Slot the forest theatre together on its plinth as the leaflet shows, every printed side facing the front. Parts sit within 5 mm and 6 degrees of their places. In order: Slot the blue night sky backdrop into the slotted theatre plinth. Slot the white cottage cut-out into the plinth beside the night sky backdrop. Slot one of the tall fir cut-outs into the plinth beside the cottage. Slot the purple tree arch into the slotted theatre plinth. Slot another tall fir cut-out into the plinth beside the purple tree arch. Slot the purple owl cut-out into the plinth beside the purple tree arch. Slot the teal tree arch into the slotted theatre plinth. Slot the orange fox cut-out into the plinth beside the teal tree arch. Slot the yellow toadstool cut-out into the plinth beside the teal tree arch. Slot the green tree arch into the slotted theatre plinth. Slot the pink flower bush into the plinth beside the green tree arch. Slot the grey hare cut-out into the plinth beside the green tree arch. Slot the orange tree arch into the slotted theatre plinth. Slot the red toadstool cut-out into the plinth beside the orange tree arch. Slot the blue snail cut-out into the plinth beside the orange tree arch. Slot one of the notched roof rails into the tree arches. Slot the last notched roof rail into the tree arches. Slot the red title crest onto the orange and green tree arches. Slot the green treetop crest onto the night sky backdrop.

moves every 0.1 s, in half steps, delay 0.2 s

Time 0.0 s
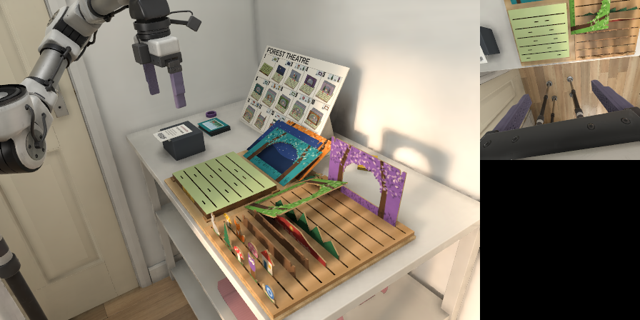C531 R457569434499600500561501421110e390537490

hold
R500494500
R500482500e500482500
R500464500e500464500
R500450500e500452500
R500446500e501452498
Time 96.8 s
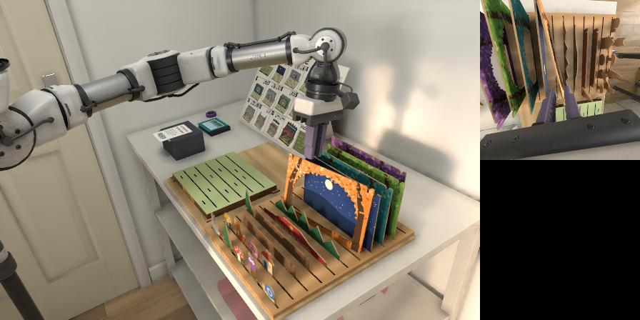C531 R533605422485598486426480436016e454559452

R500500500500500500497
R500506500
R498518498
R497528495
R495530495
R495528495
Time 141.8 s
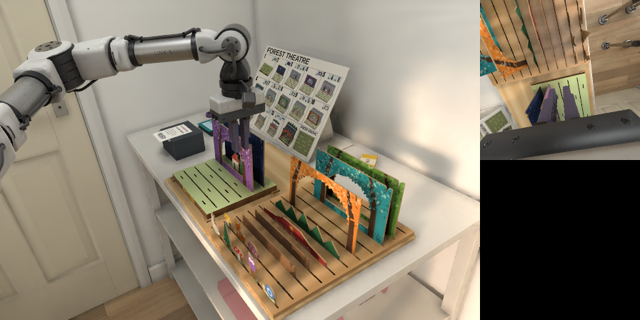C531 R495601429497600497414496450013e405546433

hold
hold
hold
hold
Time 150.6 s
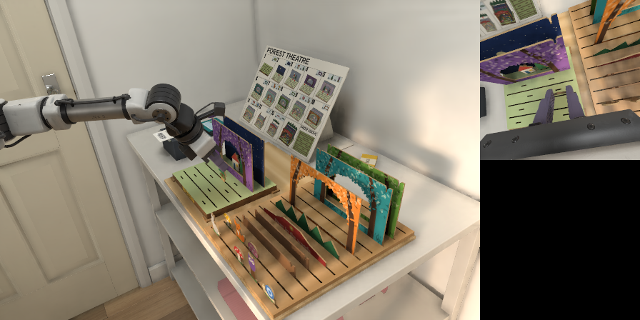C531 R482619446541586531549508413022e367567420

R480534600504500503500e510512503
R485530595504500503500e512512504
R490524573e514512504
R495520550e514512504
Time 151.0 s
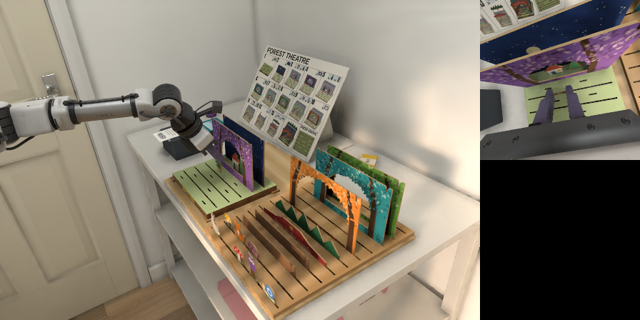C531 R478626468539586533550511414022e367569420

R499512524e504506501
R499504508e500500500
R500500500
hold
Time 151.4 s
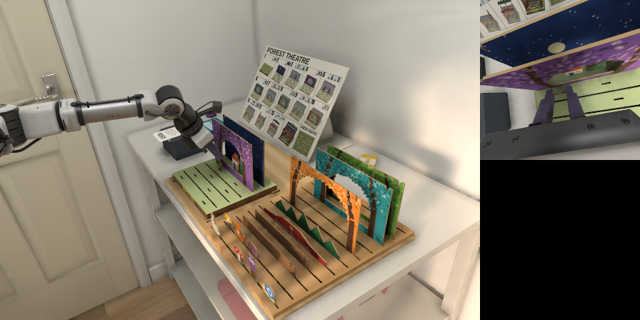C531 R477630477539586534549512414022e370571421

hold
hold
hold
R502500498
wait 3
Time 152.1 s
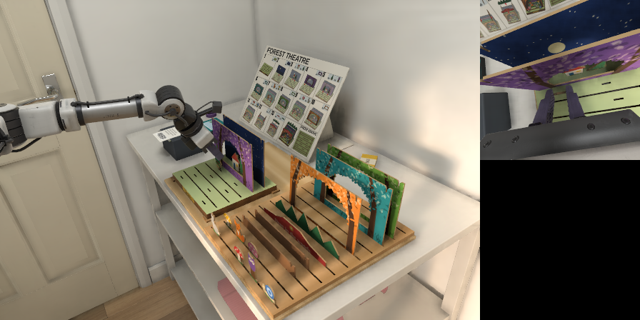C531 R477630477539586534549512414022e370571421

R500504500
R500508502
R500510502
R500508500
R503504496
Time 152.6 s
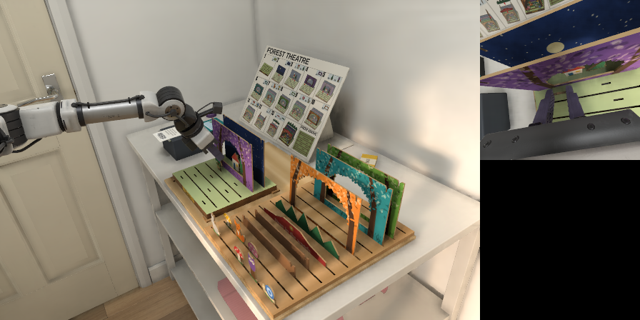C531 R477630477539586534549512414022e370571421

R503502494
R502502498493500495500
R498502502487500492500
R497504504485500490500
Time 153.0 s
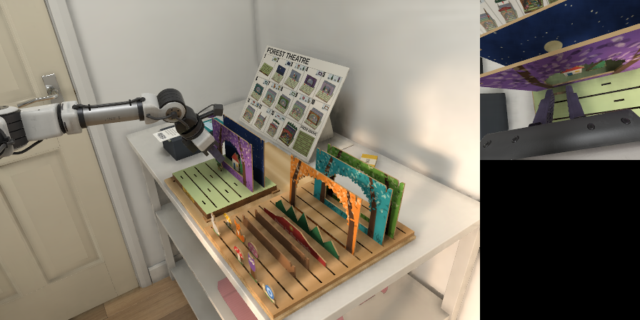C531 R477631476539586534549512414022e370572421

R497506504489500492500
R500504502493500495500
hold
R500500500
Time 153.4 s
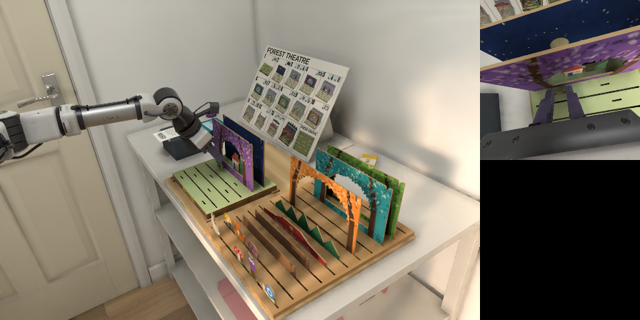C531 R477632477543586527550502413022e370575420

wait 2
R500506500
R500510500500500500510
R500508500500500500505
hold
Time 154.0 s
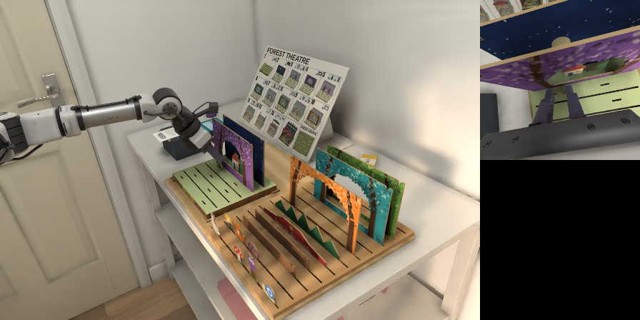C531 R477633477544586526550501413022e370575420

hold
hold
hold
R498498500
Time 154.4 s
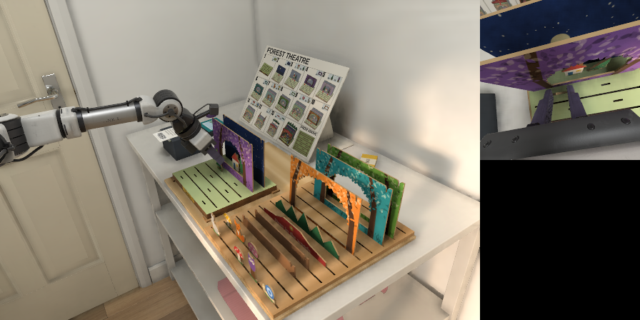C531 R477634477544586526550501413027e370576420

R489480494e486482498
R480460485
R476448468
R479448451498500500507
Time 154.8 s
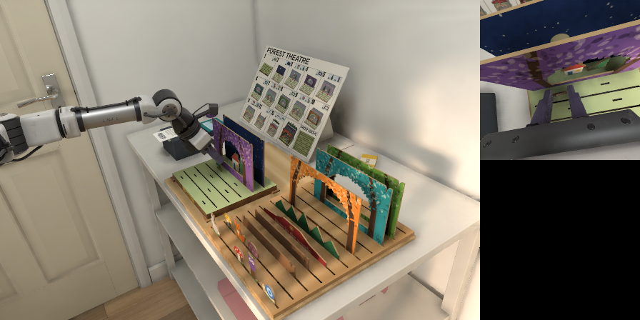C531 R476632477544586526550500413027e369575420

R486458429
R492472412e468476485
R504484400e472484486
R513492395e485492492
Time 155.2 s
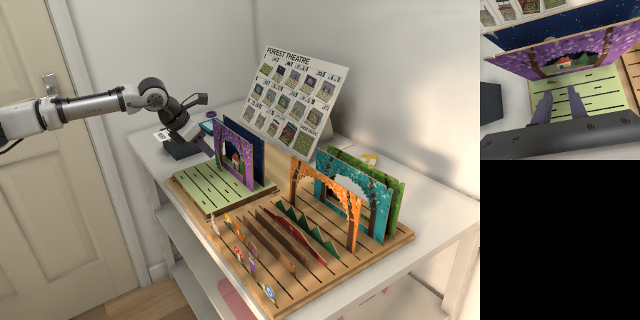C531 R471622467544586526550500414034e361570417

R521496392
R527496395
R535494396
R539494396e536500519
